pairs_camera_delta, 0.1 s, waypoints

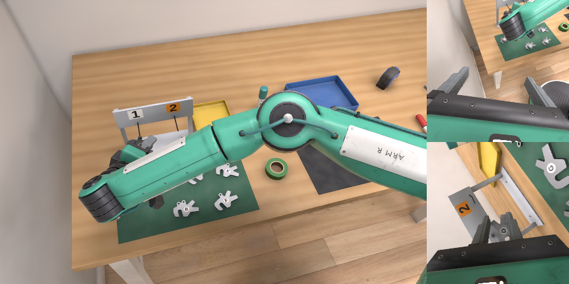R -161 11 759, 24 -47 85, -36 77 53, 31. L -275 232 414, 5 -20 98, 97 26 1, 110. Camera 735, 3 -58 -81

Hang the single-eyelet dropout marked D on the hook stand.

R: position x=-2 y=-4 z=+5 rotation rx=+1.3 ry=-0.4 rz=+0.3 grip=-10 | L: position x=+0 y=+0 z=+0 rotation rx=+0.0 ry=-0.1 rz=+0.0
